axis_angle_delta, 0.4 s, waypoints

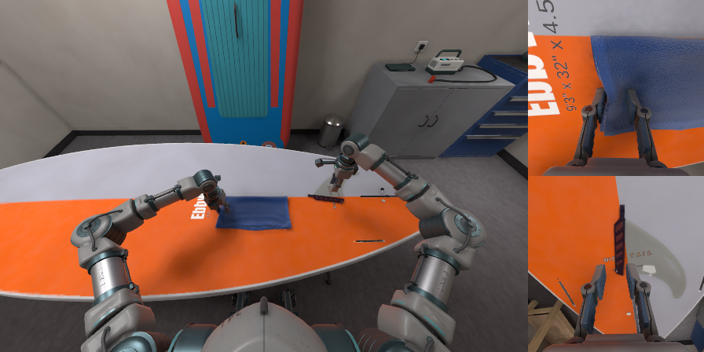R 553 -297 980, -1 0 -100, 99 -14 -1, 30. L 494 184 868, 0 -11 -99, -1 -99 11, 29. Base. Head 0 51. Camera 119 -1 1586, 62 0 -78, 0 -100 0

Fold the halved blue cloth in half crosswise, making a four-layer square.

right position: 0.1 0.0 0.0
left position: 0.0 -0.9 -0.3; rotation: 0.43 0.89 -0.15 0.4; gripper: 1.2
base: 0.0 0.0 0.0
